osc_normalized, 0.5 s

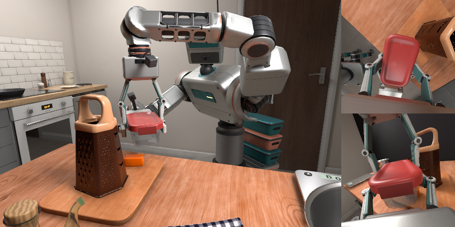R 668 375 108, 17 99 0, 99 -17 0, 110. L 670 374 149, 0 0 -100, 99 -17 0, 97. Camera 863 1011 315, -40 -89 -23, -91 41 -2

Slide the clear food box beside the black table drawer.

[0.004, 0.022, -0.002, 0.000, 0.000, 0.000, 0.03, 0.000, 0.001, 0.000, 0.000, 0.000, 0.000, -0.21]
